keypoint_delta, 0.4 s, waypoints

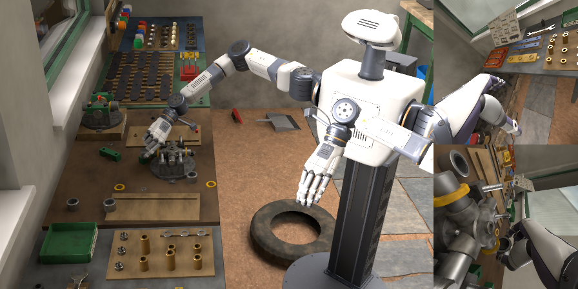R -261 997 1560, -66 75 -9, 0 -13 -99, 21, tips 16 22 124, 16 71 125, 7 44 63, -10 42 56, -22 41 51. L 264 783 1044, 0 100 0, 66 0 75, 96, tips 15 12 123, 21 -106 124, 4 -106 125, -13 -107 122, -28 -104 102. Base. Camera 1085, 0 52 85, 100 -1 0

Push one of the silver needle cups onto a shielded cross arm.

R517521521481479478483483508t504540484i505460482m500500500r500500500l501499501 L500500500 B500500500
